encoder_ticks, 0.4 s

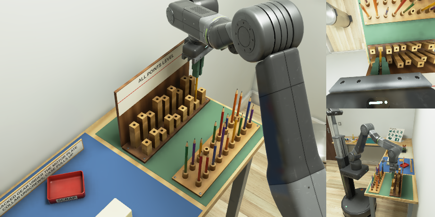R joints 13 45 59 0 76 -26, 639 -196 155, 0 0 -100, -23 97 0, 6. Torso joints 456. Base. Camera -34 456 890, 57 -44 -69, -61 -79 -1
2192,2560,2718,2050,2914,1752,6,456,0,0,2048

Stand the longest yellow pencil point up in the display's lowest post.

2192,2560,2718,2050,2914,1751,21,456,0,0,2048
